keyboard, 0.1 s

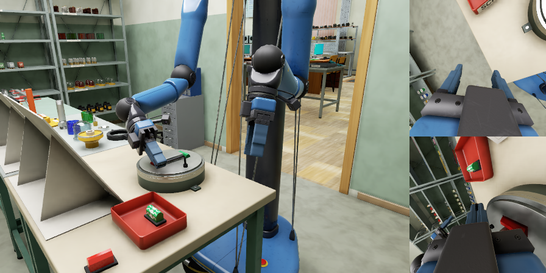R -129 307 720, 52 51 -69, -26 86 44, 5. L 113 250 643, -19 92 -33, -5 33 94, 70. Base. Camera 399, -1 31 95, 100 2 0

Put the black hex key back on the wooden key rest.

R> r5 j1 x5
